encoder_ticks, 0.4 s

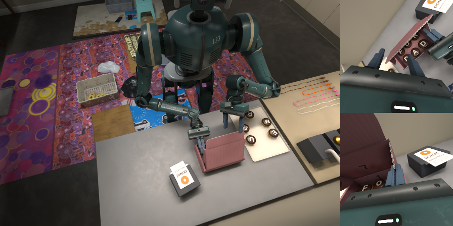R joints 16 17 -65 100 -58 -63 87, 484 -25 114, 99 4 -14, 3 -100 -5, 2. L joints 44 28 -52 134 21 -111 8, 433 104 252, 66 -3 -75, -62 -57 -53, 62. Torso joints 423. Base. Camera 688 -209 946, -48 5 -88, 14 99 -2
2235,2241,1309,3188,1384,1329,3039,2,2552,2365,1458,3574,2292,791,2138,62,423,0,0,2048

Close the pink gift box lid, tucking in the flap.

2235,2239,1309,3184,1389,1327,3032,0,2866,2199,1294,3216,2586,805,1995,62,423,0,0,2048
